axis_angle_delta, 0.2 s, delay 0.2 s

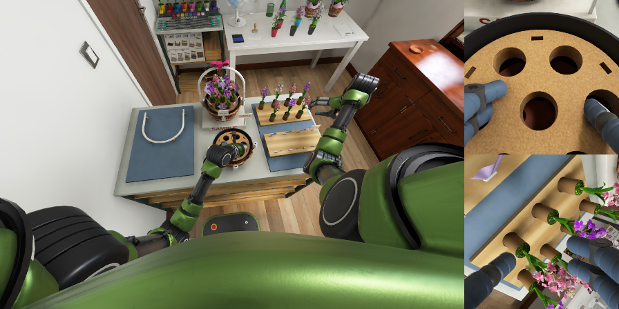R 612 -512 183, 48 44 -76, 32 72 62, 46, tips 0 -32 145, 12 31 147, -12 31 147. L 502 -66 99, 66 -2 -75, -10 -99 -7, 72, tips 0 45 146, 12 -39 147, -12 -48 147. Base. Camera 96 -10 804, 45 -6 -89, -13 -99 0

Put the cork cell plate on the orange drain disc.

right position: 0.0 0.0 0.0; rotation: 0.63 0.77 0.00 0.1; gripper: 4.6; thumb: 0.0 0.0 0.0; index: 0.0 0.0 0.0; middle: 0.0 0.0 0.0
left position: -0.1 0.0 -0.1; gripper: 9.6; thumb: 0.0 0.6 0.0; index: 0.0 -1.8 0.0; middle: 0.0 -1.4 0.0
base: 0.0 0.0 0.0
